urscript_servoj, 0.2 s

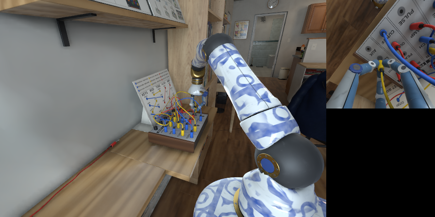R joints 36 47 -24 67 20 69 -81, 441 -435 99, 2 0 -100, 93 36 1, 9, tips 0 -12 147, 11 6 147, -12 6 147. Torso joints 524. Base. Camera 120 356 459, 53 -76 -39, -83 -56 -4
servoj([0.6248, 0.8155, -0.4261, 1.1779, 0.3415, 1.2059, -1.4142])
rq_move(238)
set_thumb([0.000, -0.012, 0.147])
set_index([0.011, 0.006, 0.147])
set_middle([-0.012, 0.006, 0.147])
set_torso([0.524])
set_base([0.000, 0.000, 0.0000])

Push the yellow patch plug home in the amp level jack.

servoj([0.6248, 0.8156, -0.4257, 1.1785, 0.3419, 1.2050, -1.4145])
rq_move(204)
set_thumb([0.000, 0.019, 0.124])
set_index([-0.025, -0.015, 0.111])
set_middle([0.024, -0.014, 0.112])
